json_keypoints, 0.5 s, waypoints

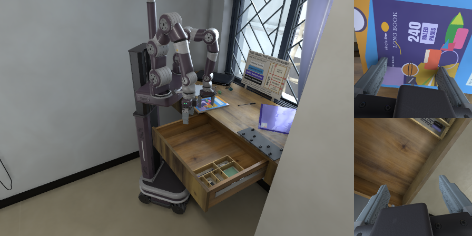R 256 -276 1065, 1 0 -100, 0 -100 0, 94. L 262 178 906, 0 0 -100, 79 61 0, 93. Base. Camera 534 -1246 1696, -28 80 -54, 94 33 -1
{"right": {"points": [254.9, -275.8, 1185.2, 255.8, -219.4, 1064.9, 255.8, -333.4, 1065.5]}, "left": {"points": [261.5, 178.3, 1026.4, 306.8, 212.8, 906.5, 217.0, 143.5, 906.3]}, "base": [0.0, 0.0, 0.000]}

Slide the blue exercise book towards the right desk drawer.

{"right": {"points": [254.6, -276.4, 1185.1, 255.6, -219.9, 1064.9, 255.6, -333.9, 1065.3]}, "left": {"points": [216.0, 152.6, 1022.0, 258.7, 190.2, 901.9, 172.9, 115.3, 902.0]}}
